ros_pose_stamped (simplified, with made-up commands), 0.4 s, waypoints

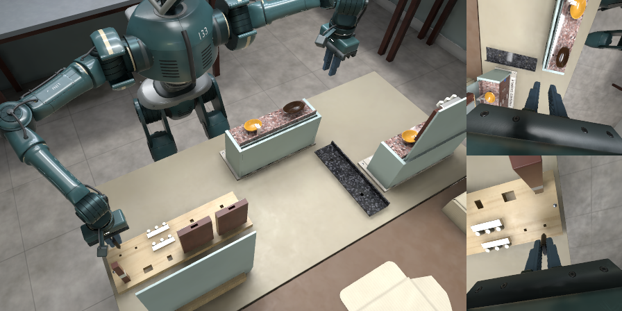R 460 -414 81, 0 -1 -100, 0 -100 1, 11. L 398 342 380, 0 -1 -100, -100 0 0, 18. Base. Camera 967 -293 1039, -52 28 -81, 48 88 0
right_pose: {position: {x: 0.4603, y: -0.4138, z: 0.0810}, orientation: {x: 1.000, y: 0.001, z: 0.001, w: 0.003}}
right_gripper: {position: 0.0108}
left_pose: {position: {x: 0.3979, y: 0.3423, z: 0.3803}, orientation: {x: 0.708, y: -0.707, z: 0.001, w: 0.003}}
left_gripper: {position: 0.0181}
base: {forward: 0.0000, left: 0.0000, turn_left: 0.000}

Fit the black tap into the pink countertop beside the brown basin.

right_pose: {position: {x: 0.3660, y: -0.3674, z: 0.1246}, orientation: {x: 1.000, y: 0.001, z: 0.000, w: 0.002}}
right_gripper: {position: 0.0069}
left_pose: {position: {x: 0.3977, y: 0.3421, z: 0.3805}, orientation: {x: 0.708, y: -0.707, z: 0.001, w: 0.003}}
